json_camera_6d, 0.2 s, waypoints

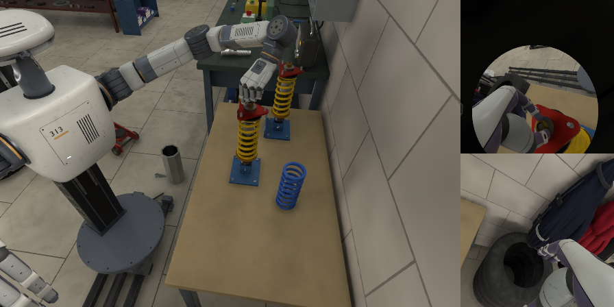R -274 155 327, 0 69 73, 86 38 -35, 96, tips 15 -12 123, 21 106 124, 4 106 125, -13 107 122, -28 104 102. L 64 -169 828, 0 69 72, 72 -50 48, 8, tips 18 -30 124, 17 -62 125, 7 -45 63, -10 -43 56, -22 -41 51. Base. Camera 840, 0 -69 -73
{"right": {"position": [-0.274, 0.155, 0.327], "rotation": [0.515, -0.622, 0.590, 0.857, 0.377, -0.352], "gripper": 0.096, "thumb": [0.015, -0.012, 0.123], "index": [0.021, 0.106, 0.124], "middle": [0.004, 0.106, 0.125], "ring": [-0.013, 0.107, 0.122], "little": [-0.028, 0.104, 0.102]}, "left": {"position": [0.064, -0.169, 0.828], "rotation": [-0.696, -0.520, 0.496, 0.718, -0.504, 0.480], "gripper": 0.008, "thumb": [0.018, -0.030, 0.124], "index": [0.017, -0.062, 0.125], "middle": [0.007, -0.045, 0.063], "ring": [-0.010, -0.043, 0.056], "little": [-0.022, -0.041, 0.051]}, "base": [0.000, 0.000, 0.000]}

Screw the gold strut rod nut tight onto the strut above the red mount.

{"right": {"position": [-0.274, 0.155, 0.327], "rotation": [0.516, -0.622, 0.590, 0.857, 0.377, -0.352], "gripper": 0.096, "thumb": [0.015, -0.012, 0.123], "index": [0.021, 0.106, 0.124], "middle": [0.004, 0.106, 0.125], "ring": [-0.013, 0.107, 0.122], "little": [-0.028, 0.104, 0.102]}, "left": {"position": [0.065, -0.168, 0.827], "rotation": [-0.704, -0.519, 0.485, 0.710, -0.513, 0.482], "gripper": 0.021, "thumb": [0.014, -0.021, 0.123], "index": [0.015, -0.072, 0.125], "middle": [0.007, -0.044, 0.069], "ring": [-0.010, -0.041, 0.061], "little": [-0.021, -0.038, 0.054]}, "base": [0.000, 0.000, 0.000]}
